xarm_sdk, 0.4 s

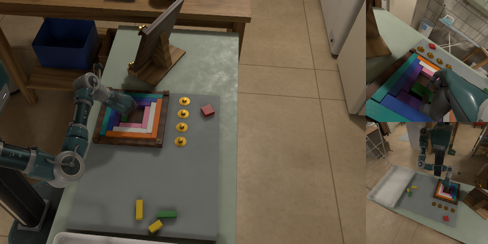R 410 250 55, 0 14 -99, 100 3 0, 9, tips 18 30 107, 18 62 108, 7 45 63, -10 42 56, -22 41 51. Base. Camera 736 -572 1144, -7 59 -81, 99 11 -1
arm.set_servo_cartesian([410.3, 250.4, 55.3, 179.9, -7.9, 91.8])
arm.set_gripper_position(76)
arm.move_thumb(17.7, 30.1, 106.9)
arm.move_index(17.8, 62.1, 108.2)
arm.move_middle(6.7, 45.1, 62.6)
arm.move_ring(-9.9, 42.1, 56.1)
arm.move_little(-21.8, 41.5, 51.2)
base.move(0.0, 0.0, 0.0)

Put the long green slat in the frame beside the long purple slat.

arm.set_servo_cartesian([407.0, 249.1, 40.8, 179.6, -2.8, 92.0])
arm.set_gripper_position(0)
arm.move_thumb(17.8, 37.0, 103.3)
arm.move_index(19.4, 54.2, 104.5)
arm.move_middle(6.7, 45.2, 62.5)
arm.move_ring(-10.4, 41.6, 56.5)
arm.move_little(-21.4, 41.5, 51.2)
base.move(-0.1, 0.1, 0.0)
